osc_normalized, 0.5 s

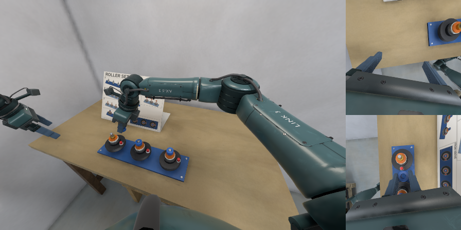R 498 142 151, 11 41 -90, 96 -29 -1, 26. L 537 438 147, 23 -25 -94, -74 -68 0, 110. Base. Camera 115 -13 491, 78 -12 -61, -16 -99 0

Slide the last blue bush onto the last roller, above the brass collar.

[0.061, 0.329, -0.095, 0.001, -0.002, -0.247, 0.99, 0.000, 0.000, 0.000, 0.000, 0.000, 0.000, -1.00, 0.000, 0.000, 0.000]
